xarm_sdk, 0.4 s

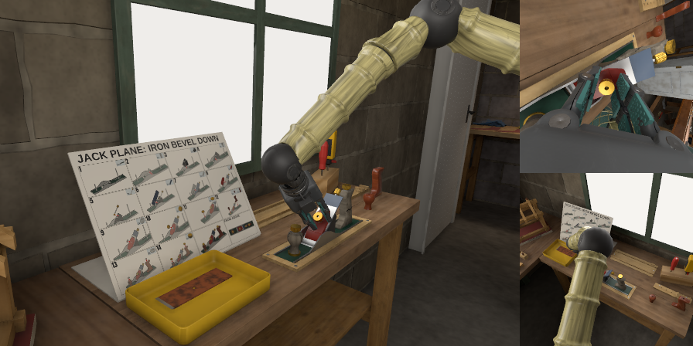R 781 -265 78, -35 -62 -70, -83 -15 54, 30. Base. Camera 773 658 426, 17 -95 -26, -98 -18 3
arm.set_servo_cartesian([781.1, -264.9, 77.6, 142.4, -27.1, -60.2])
arm.set_gripper_position(226)
base.move(0.0, 0.0, 0.0)

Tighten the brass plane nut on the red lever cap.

arm.set_servo_cartesian([781.3, -264.9, 77.4, 135.5, 7.0, -22.7])
